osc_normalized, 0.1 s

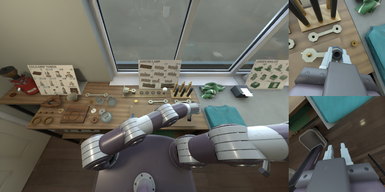R 60 -571 150, 0 0 -100, -36 -93 0, 26. L 414 -386 101, 50 -30 -81, -51 -86 0, 29. Base. Head 0 54. Camera 14 -5 818, 58 0 -81, 0 -100 0

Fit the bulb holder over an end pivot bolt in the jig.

[0.000, 0.000, 0.000, 0.000, 0.000, 0.000, 0.46, -0.001, 0.001, -0.013, 0.000, 0.000, 0.000, 0.98, 0.000, 0.000, 0.000, 0.000, 0.000]
